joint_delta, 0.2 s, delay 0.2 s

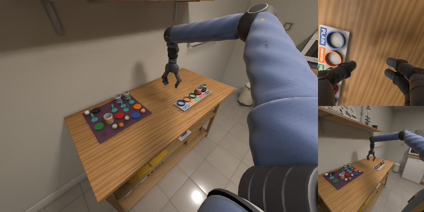R joints 115 42 -128 75 -76 22 92, 889 -488 123, -1 -1 -100, 88 47 -2, 70, tips 0 -47 177, 15 45 178, -15 45 178. Torso joints 621. Base. Head -24 40. Camera 135 -42 626, 70 -31 -65, -41 -91 0

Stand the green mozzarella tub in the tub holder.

R476428524480510514509501t500499500i500500500m500500500 T501 B500500500
